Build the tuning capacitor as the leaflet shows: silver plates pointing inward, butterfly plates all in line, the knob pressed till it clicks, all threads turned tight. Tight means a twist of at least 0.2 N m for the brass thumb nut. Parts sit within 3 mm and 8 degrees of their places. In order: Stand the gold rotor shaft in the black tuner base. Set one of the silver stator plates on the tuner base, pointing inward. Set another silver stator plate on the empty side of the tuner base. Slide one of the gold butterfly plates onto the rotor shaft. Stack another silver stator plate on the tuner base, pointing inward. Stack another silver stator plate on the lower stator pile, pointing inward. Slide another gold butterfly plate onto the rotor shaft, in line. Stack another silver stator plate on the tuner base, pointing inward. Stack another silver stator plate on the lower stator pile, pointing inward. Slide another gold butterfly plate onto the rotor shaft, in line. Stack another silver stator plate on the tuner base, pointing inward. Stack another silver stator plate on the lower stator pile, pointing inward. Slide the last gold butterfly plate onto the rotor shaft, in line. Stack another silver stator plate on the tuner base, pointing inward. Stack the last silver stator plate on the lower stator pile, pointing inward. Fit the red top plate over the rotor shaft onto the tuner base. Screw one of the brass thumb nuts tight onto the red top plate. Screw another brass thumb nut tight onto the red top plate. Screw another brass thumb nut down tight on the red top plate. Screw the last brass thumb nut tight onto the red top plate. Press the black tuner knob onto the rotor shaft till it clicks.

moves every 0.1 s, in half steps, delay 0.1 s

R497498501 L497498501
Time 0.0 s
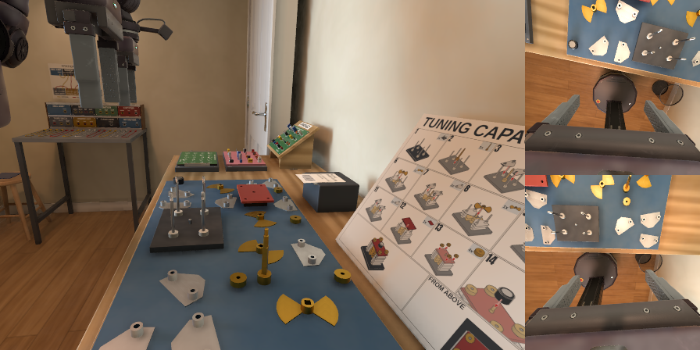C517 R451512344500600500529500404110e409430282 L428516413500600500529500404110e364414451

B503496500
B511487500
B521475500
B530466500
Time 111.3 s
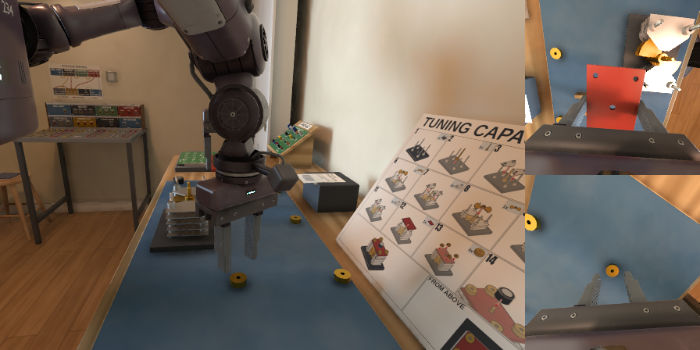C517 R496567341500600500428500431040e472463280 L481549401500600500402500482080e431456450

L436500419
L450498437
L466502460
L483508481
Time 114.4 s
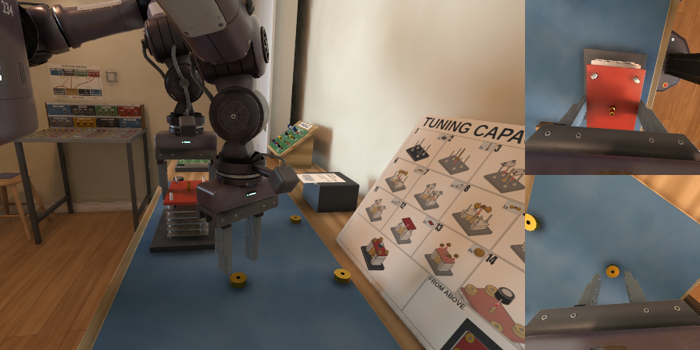C517 R496569340500600500429500430040e472464280 L468559383500600500402500482080e436460444

R496528501
R497516501
R497506501500500500460 L497502501500500500515
R497500501
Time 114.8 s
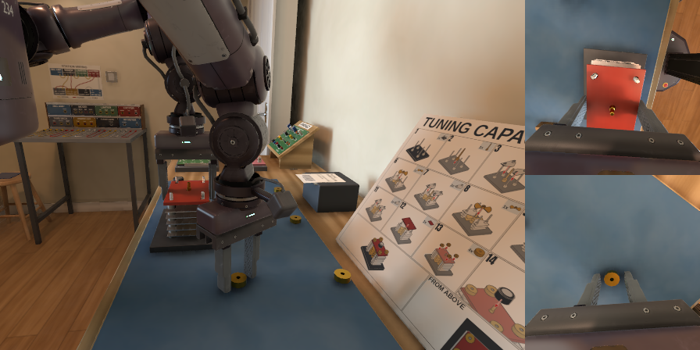C517 R496576340500600500429500430040e473467281 L468559383500600500402500482080e436460444

hold
hold
L497500501
hold
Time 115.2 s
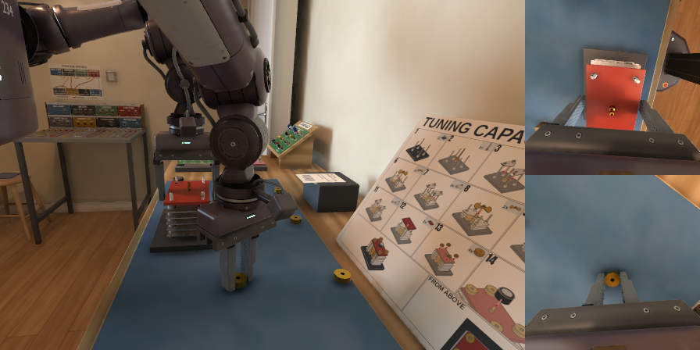C517 R496576340500600500429500430025e473467281 L468560383499600500402499482095e436461443

R498496499 L497494501
R497482501 L497482501
R497464503 L497466501501500498460e492478499
R493434508500496500500 L499454504501500498460e487470500
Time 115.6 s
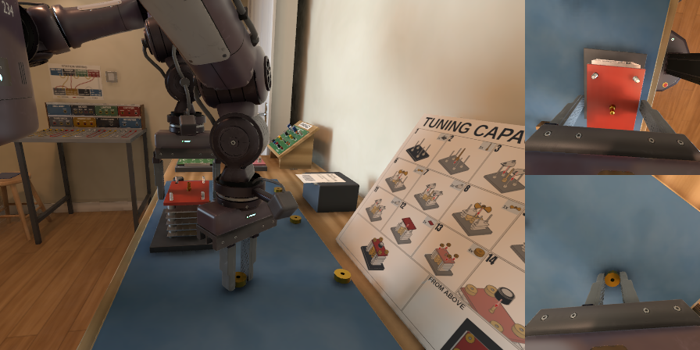C517 R496574340500600500429500430024e473467281 L468558383500600500402500482095e436460444

R486410516500488500500 L503450510500500500460
R477404534500476500500 L518466528500498500500
R466414554498464499500 L536486549500496500460
R455442573498452499500 L551498570500496500471
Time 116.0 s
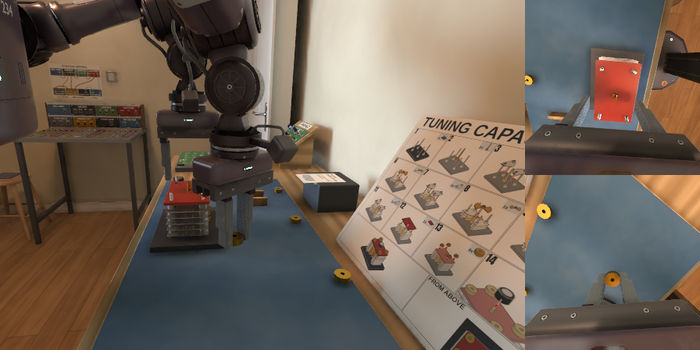C517 R493557344500600500436500423024e470458280 L470549385500600500402500481069e433454445

R448470585500442500500 L561500584500496500500
R446488585500440500500e507478575 L566500590500496500500
R448496579500446500500 L566498588500496500500
R459500562500458500500 L564498587500496500500e503504499
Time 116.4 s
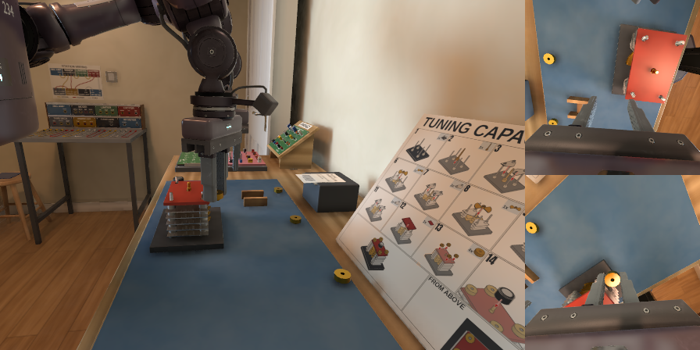C517 R483549362501600500472500404024e471451294 L483549403500600500402500478045e431455450

R470500542501470503500 L564498587501496498500e507506492
R484498522502482501500 L568498584501496498500e514510484
R494498506 L568502584501494498500
L568518584501494498500
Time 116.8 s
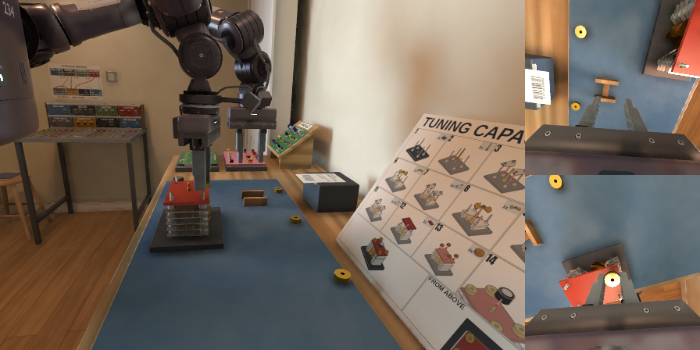C517 R477549372500600500497500400024e471450303 L498549422499600499403499475040e432456449

R498500499500500500500 L564538583
L553560570501498498500
L540576555501496498500
L523566532e529582461
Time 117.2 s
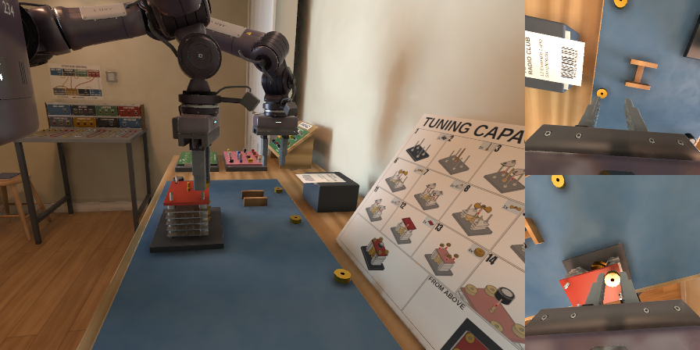C517 R477549372500600500497500400024e471450304 L513557440500600499404500472040e439466442

L507542509e516562472
L496520499e508534484
Le504516489
hold
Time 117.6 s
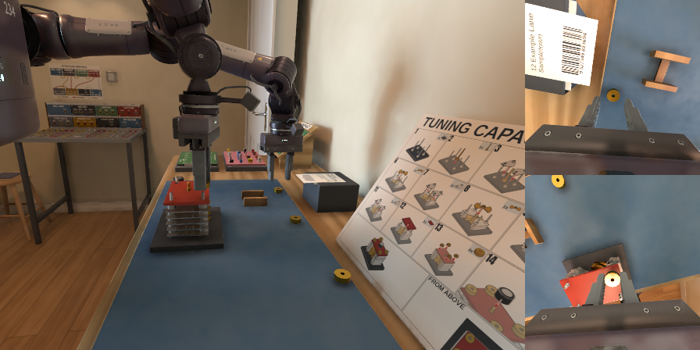C517 R477549372500600500497500400024e471450304 L517567445500600499404500471040e442478438

hold
hold
hold
R499498497
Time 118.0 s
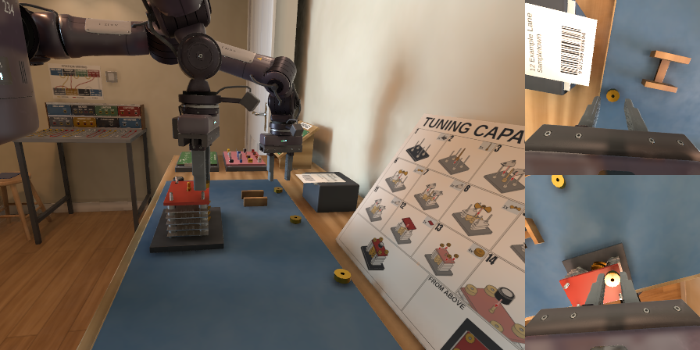C517 R477549372500600500497500400024e471450304 L517567445500600500404500471040e442478438

L493496495
hold
hold
L494500500
hold
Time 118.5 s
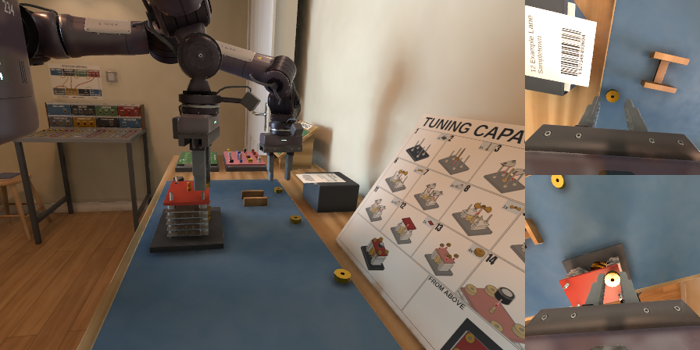C517 R477549372500600500497500400024e471450304 L517567444500600500404500471040e442478438

R498500499
R496504499
R496508499
R498508499
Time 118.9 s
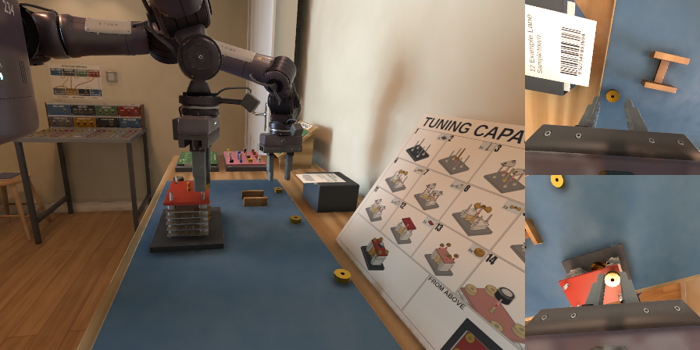C517 R477550372500600500497500400024e471450304 L516567444500600500404500471040e442478438

R498508499
R496508499
R496510499
R498508499
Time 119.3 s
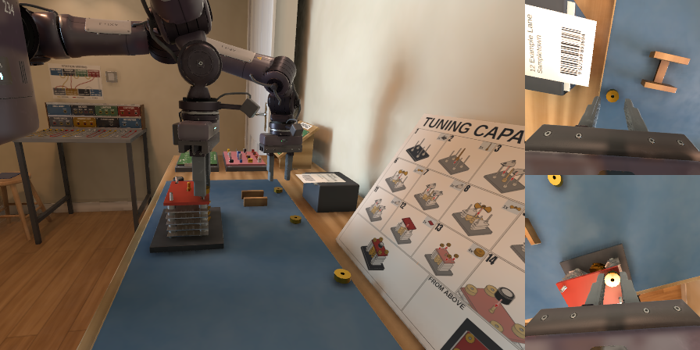C517 R477552372500600500497500400024e472451304 L516567444500600500404500471040e442478438

R498506499
hold
hold
R498502499500548500500
R498502499500598500500
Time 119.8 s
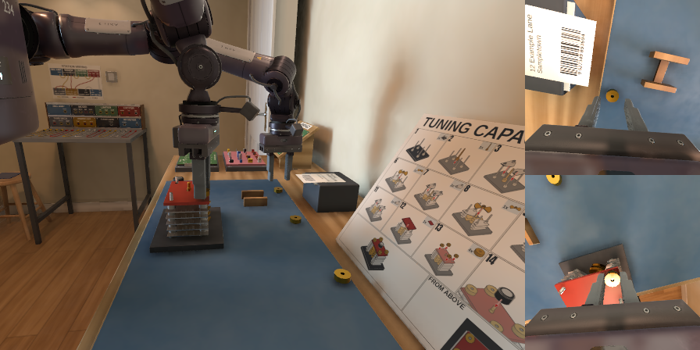C517 R477553372500600500493500400024e473453304 L516567444500600500404500471040e442478438

R498502499500616500500
R498502499500616500500
R498502499500618500500e508522496
R498502499500618500500e501506503
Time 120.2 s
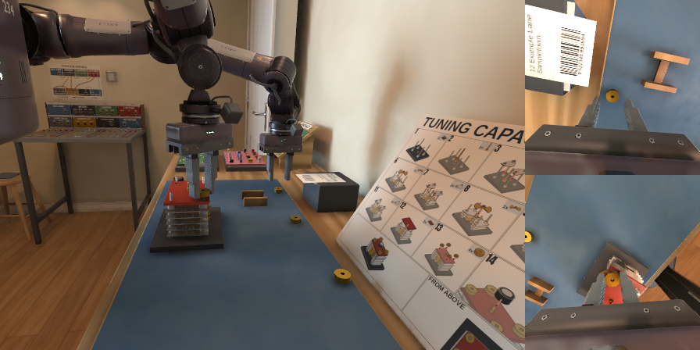C517 R477553372500600499427500432024e475457303 L516567444500600500404500471040e442478438

R498502499500618500500e501504503
R498502499500618500500e499496504
R499502497500616500500
R499502497500616500500e504512501
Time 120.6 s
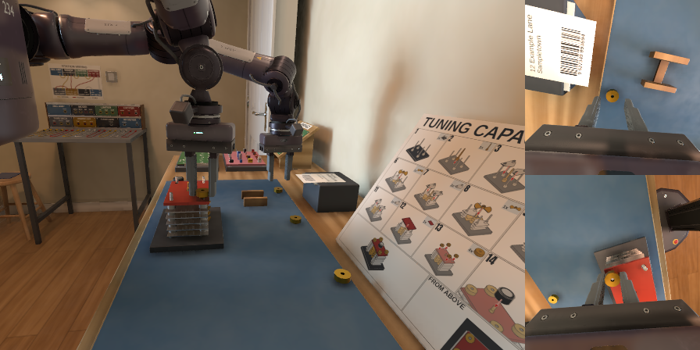C517 R477553372500600500401500515024e474457303 L516567444500600500404500471040e442478438

R499502497500618500500e501502504
R499502497500618500500
R499502497500616500500e500502506
R499502497500618500500e499498502
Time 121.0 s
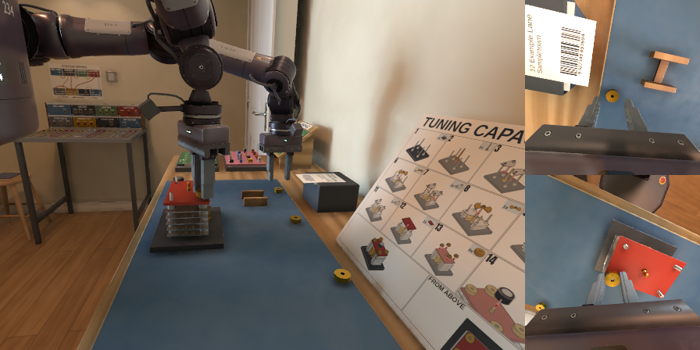C517 R477553372499600500458500591024e475458302 L516567444500600500404500471040e442478438

R499502497500618500500e501504503
R499502497500616500500e501502504
R496502499500618500500
R496502499500618500500e501502504
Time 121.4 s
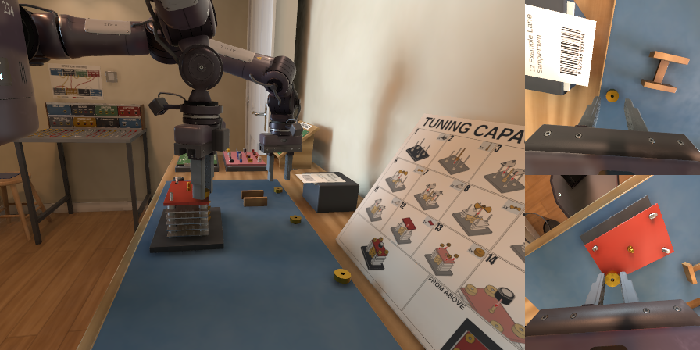C517 R477553372500600501534500594024e475458302 L516567444500600500404500471040e442478438

R496502499500618500500
R496502499500618500500e501502504
R496502499500616500500e500498506
R496502499500616500500e502506507
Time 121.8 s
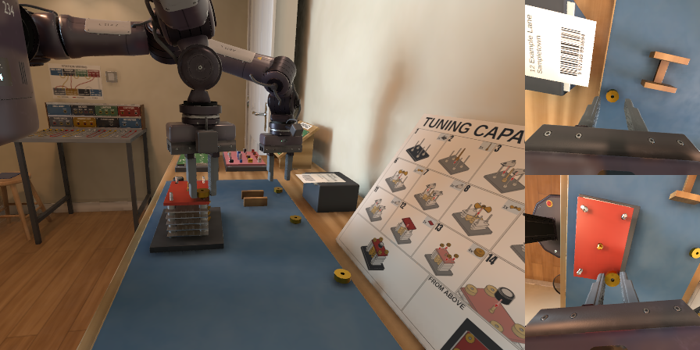C517 R477553372500600501594500533024e475458302 L516567444500600500404500471040e442478438

R496502499500618500500e501502504
R498502499500618500510
R498502499500616500508e506518500
R498502499500600500500
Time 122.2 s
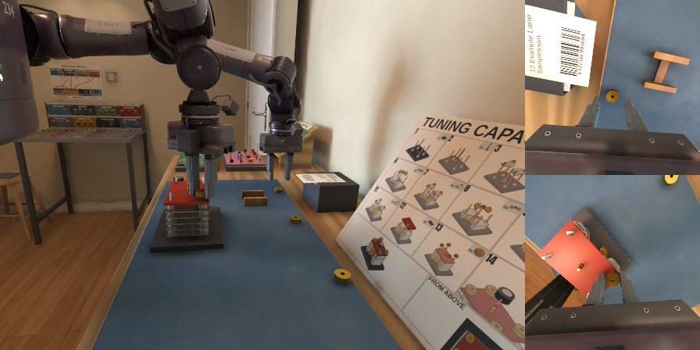C517 R477553372501600500585500448024e475459302 L516567444500600500404500471040e442478438

R498500499500520500500
R498496499500432500500e496486505
R498496499500392500500
R498498499500384500500e492474505
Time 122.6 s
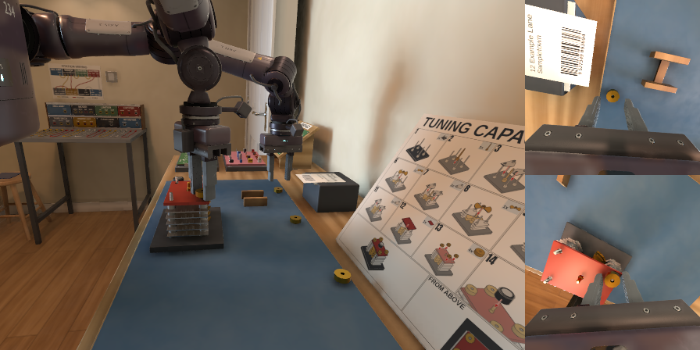C517 R477553372500600500583500444032e475458302 L517567444500600500404500471040e442478439

R498500499500384500500
R498498499500384500500
R498498499500384500500e490476511
R498498499500384500500
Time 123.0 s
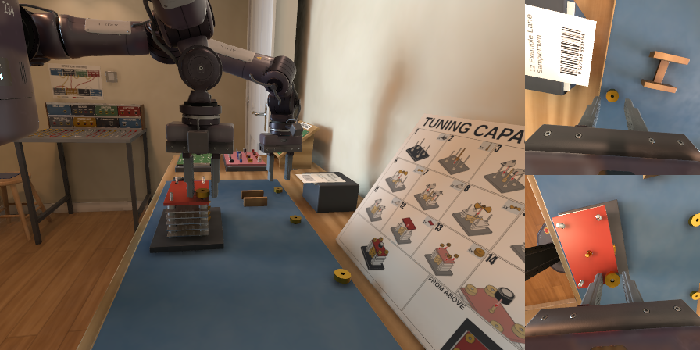C517 R477553372500600500598500518032e473455303 L516567444500600500404500471040e442478439

R496498499500384500500
R496500499500386500500e488476515
R498500499500384500500
R498498499500384500500
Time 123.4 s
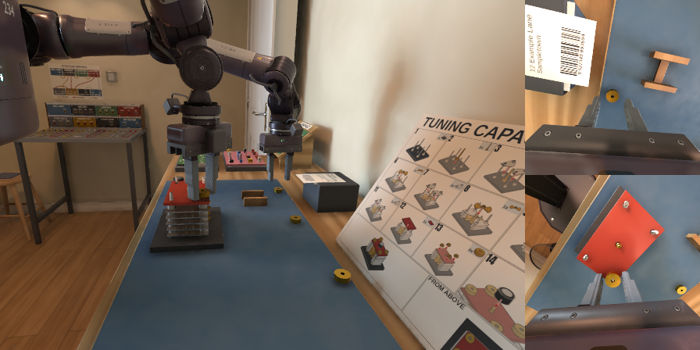C517 R477553372500600500548500587032e471449306 L516567444500600500404500471040e442478438

R498498499500386500500e483474517
R498498499502386501500
R498498499500384500500
R498498499500384500500e494490511
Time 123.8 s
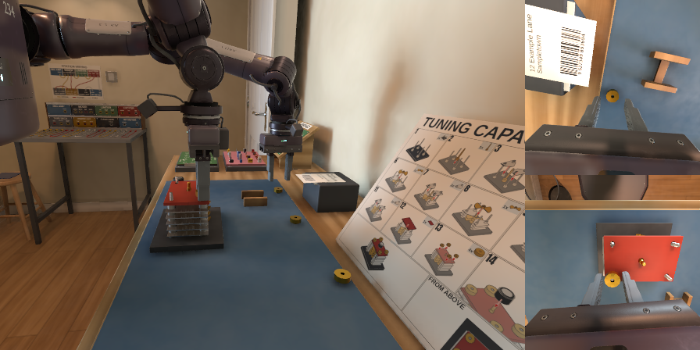C517 R477553372499600500463500593032e467443309 L516567444500600500404500471040e442478438

R498498499500384500500e501500504
R499500497502386501500e501502503
R499500497500386500500e504504501
R496498499500384500500
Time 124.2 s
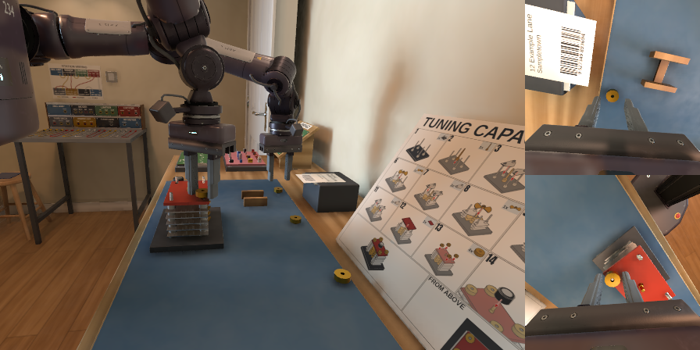C517 R477553372500600500405500530032e466441310 L516567444500600500404500471040e442478438

R496500499500384500500e501502504
R498498499500384500500
R498498499500384500500e504504501 L494498498
R498498499500384500468
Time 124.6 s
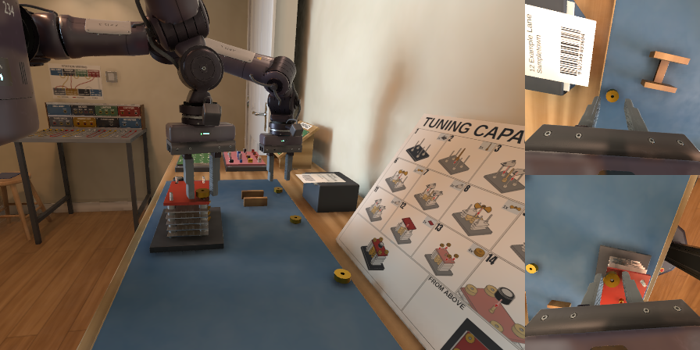C517 R477553372500600499417500445032e465440311 L516567444500600500404500471040e442478438

R499502497500386500500
R498502499500394500500
R496500499500434500500
R498498499500476500500
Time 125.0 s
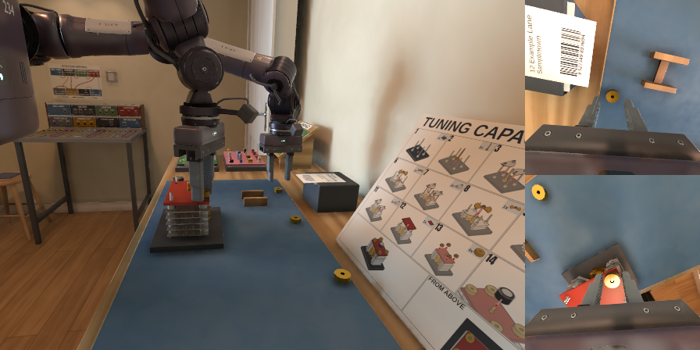C517 R477554372500600500487500401032e463437312 L516567444500600500404500471040e442478438

hold
hold
hold
hold
R498498499500550500500
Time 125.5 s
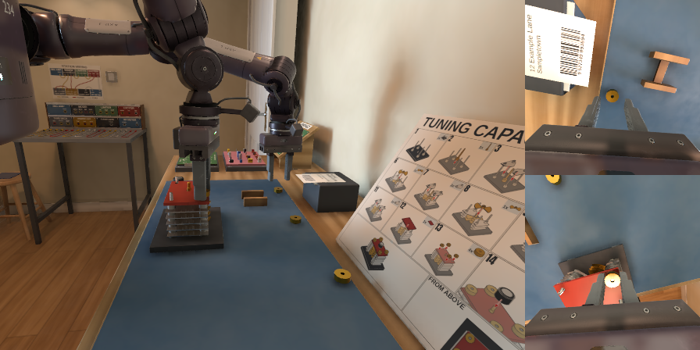C517 R477553372500600500498500400024e462437313 L516567444500600500404500471040e442478438

R498498499500600500500
R499498497500614500500
R499498497500614500500
R499498497500616500500e517526489
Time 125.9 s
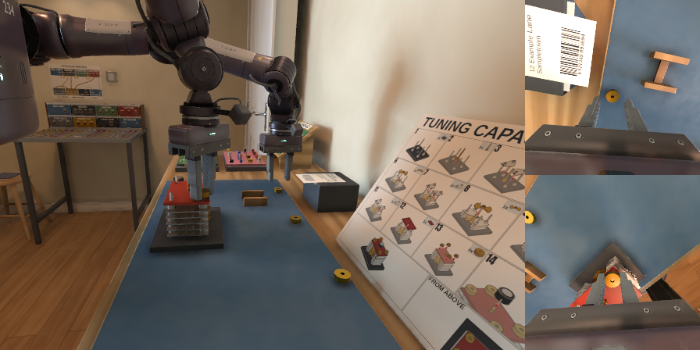C517 R477553372500600500443500418024e466441310 L516567444500600500404500471040e442478438

R499498497500616500500
R499498497500616500500
R499498497500616500500
R499498497500616500500
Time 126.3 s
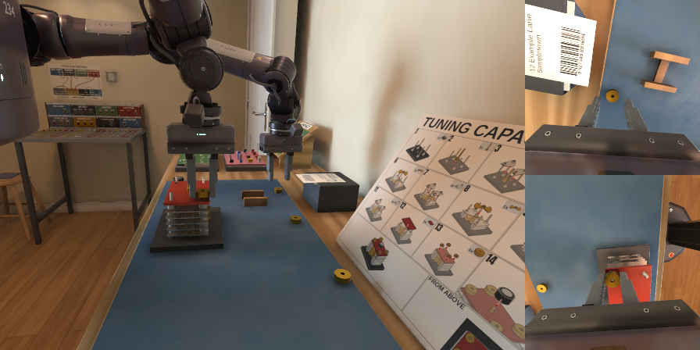C517 R477554372500600500400500493024e470447307 L516567444500600500404500471040e442478439

R499498497500616500500e512524496
R496498499500616500500
R496498499500616500500
R496496499500614500500
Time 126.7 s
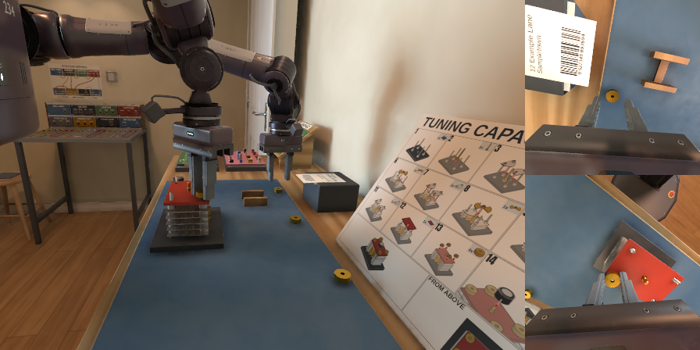C517 R477554372500600500432500573024e473453304 L516567444500600500404500471040e442478439

R496496499500614500500e510524497
R496496499500616500500
R496496499500616500500e503510503
R496496499500616500500e498498506
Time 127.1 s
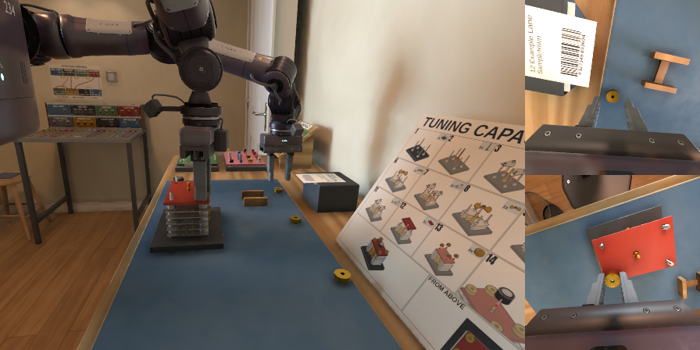C517 R477554372500600500524500597024e475459302 L517567444500600500404500471040e442478439

R496498499500616500500e501502504
R498496499500616500500e501500504
R498496499500616500500e501502503
R498496499500614500500e498496506
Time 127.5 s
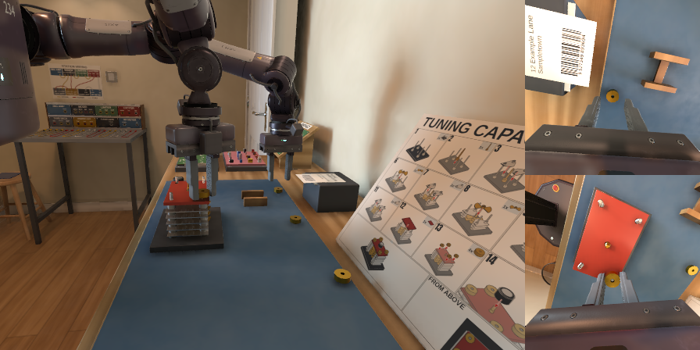C517 R477554372500600500590500543024e475459302 L517567444500600500404500471040e442478439

R498496499500616500500e501502504
R498496499500616500500e501502503
R498496499500616500510e501500504
R498498499500616500508
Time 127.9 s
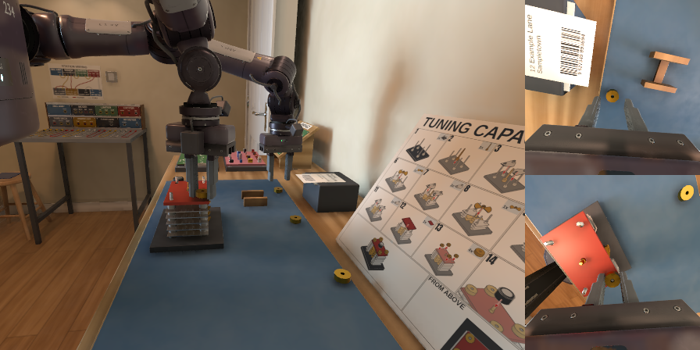C517 R477554372500600500594500467024e475458302 L516567444500600500404500471040e442478439

R498496499500600500500e506516500
R498496499500518500500
R498496499500430500500
R496498499500392500500e491478507
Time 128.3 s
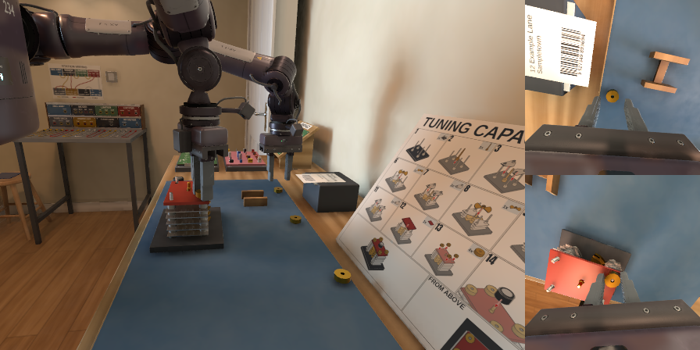C517 R477553372500600500562500422034e475460302 L516567444500600500404500471040e442478439

R496500499500384500500
R498498499500384500500e490476509
R498498499500384500500
R498500499500384500500e490476511
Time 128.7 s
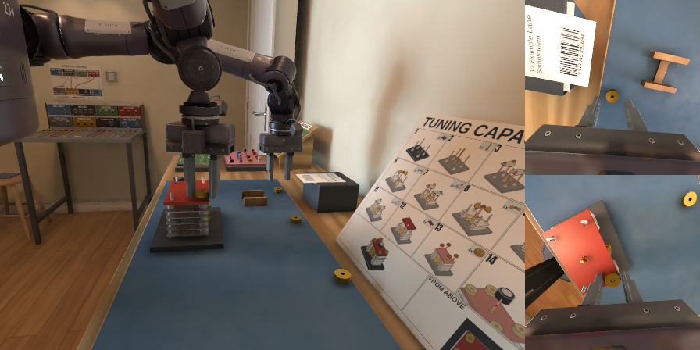C517 R477553372500600500600500495032e473454304 L516567444500600500404500471040e442478439

R496500499500384500500
R498498499500384500500
R498498499500384500500e486474514
R498498499500384500500
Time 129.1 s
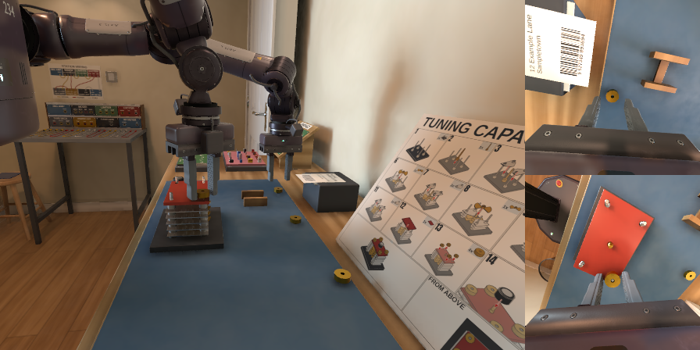C517 R477553372500600500558500582032e470447306 L516567444500600500404500471040e442478439

R498498499500384500500
R499498497500386500500e483474517
R498498499500386500500
R496498499500384500500e494490511
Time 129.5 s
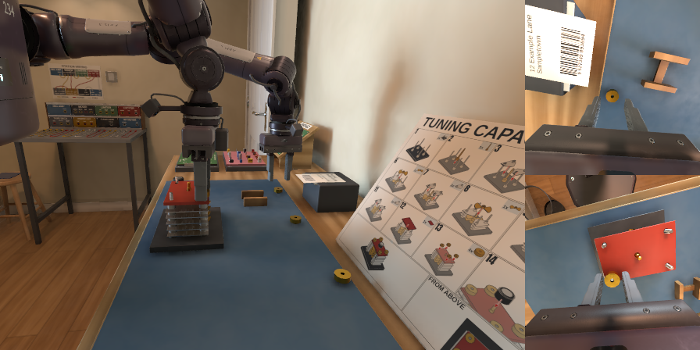C517 R477553372500600500484500599032e467443309 L516567444500600500404500471040e442478439

R496500499500384500500e501500504
R499500497502384501500e501504503
R499498497502384501500e502504501
R498498499500384500500e501502504
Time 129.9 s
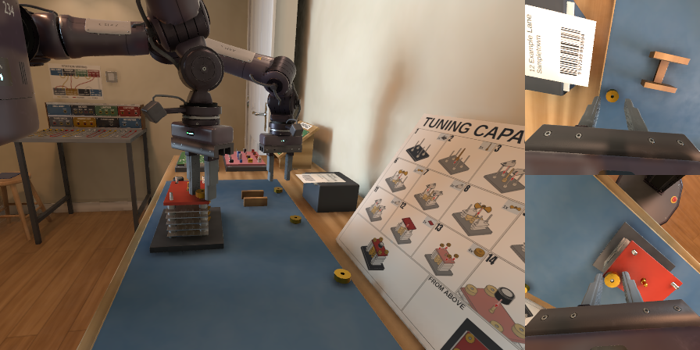C517 R477553372500600500414500550032e466441310 L516567444500600500404500471040e442478439

R498500499500384500500e503506503
R498500499500384500500e502502505
R498498499500384500500e503502503
R498498499500386500500
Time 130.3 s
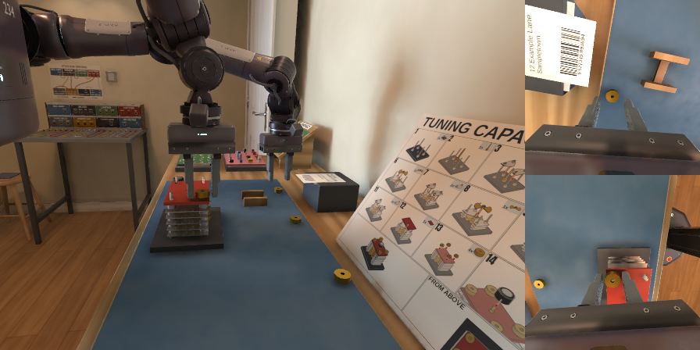C517 R477553372500600500407500465032e466441310 L516567444500600500404500471040e442478439

R498500499500386500468e501502504
R498498499500384500500
R498498499500392500500
R496498499500434500500
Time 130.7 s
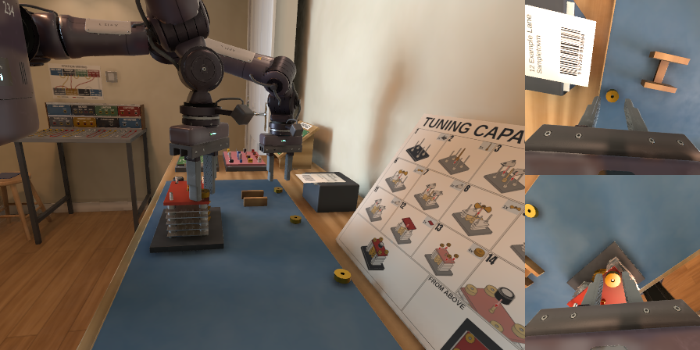C517 R477554372500600500468500405032e465440311 L516567444500600500404500471040e442478439

R496500499500478500500
hold
hold
hold
hold
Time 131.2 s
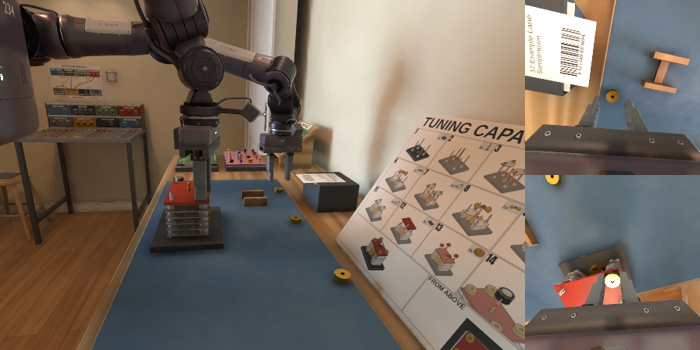C517 R477553372500600500497500400024e463438312 L516567444500600500404500471040e442478439

R496500499500548500500
R496500499500598500500
R496500499500614500500
R496500499500616500500
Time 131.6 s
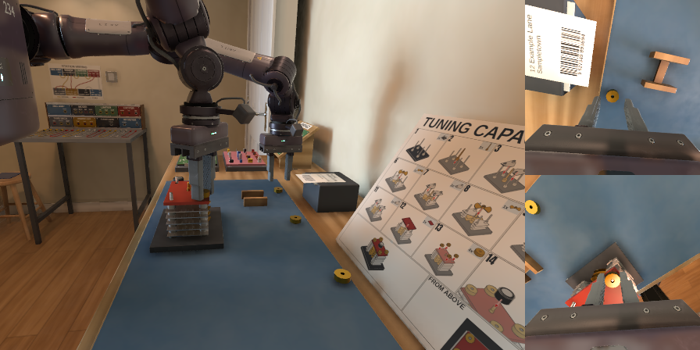C517 R477553372500600499452500412024e465440310 L517567444500600500404500471040e442478439

R496500499500618500500
R498500499500616500500e517528489
R498500499500616500500
R498500499500616500500
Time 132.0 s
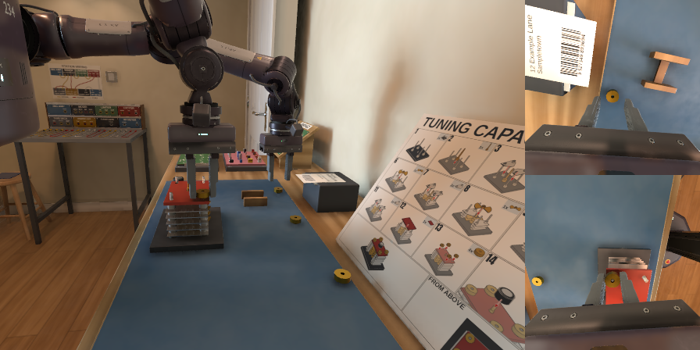C517 R477553372500600499402500482024e469447307 L516567444500600500404500471040e442478439

R498500499501616498500
R498500499501616498500e513526494
R498500499501616498500
R498500499501616498500
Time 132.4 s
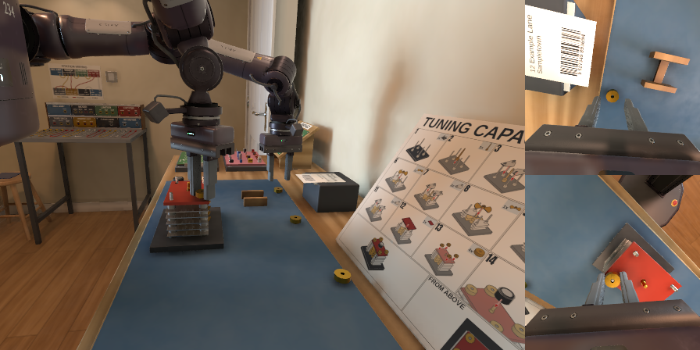C517 R477554372499600500424500565024e473453304 L516567444500600500404500471040e442478439

R498500499500616500500e510524497
R498500499500616500500
R498500499500616500500e506516500
R498500499500616500500e501502504
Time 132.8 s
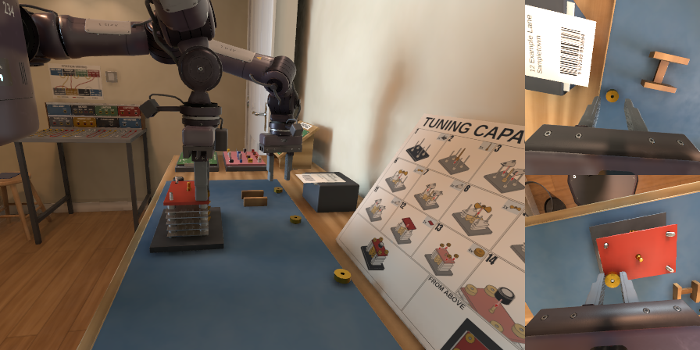C517 R477554372500600500502500600024e475458302 L516567444500600500404500471040e442478439

R498500499500616500500
R498500499500616500500e501500504
R499500497500616500500
R499500497500616500500e501502504
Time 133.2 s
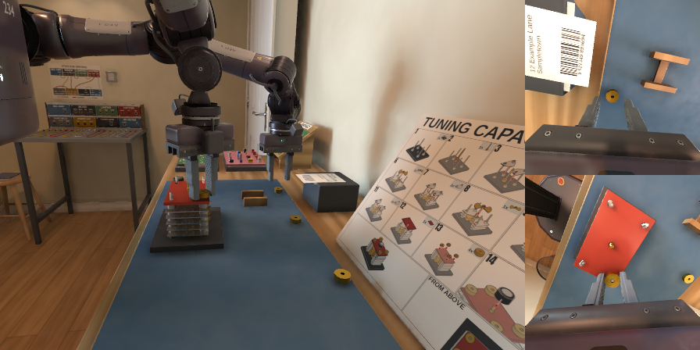C517 R477554372500600501579500562024e475459302 L516567444500600500404500471040e442478439

R499500497500616500500e498496506
R499500497500616500500e501502504
R499500497500616500500e501500504
R499500497500616500510
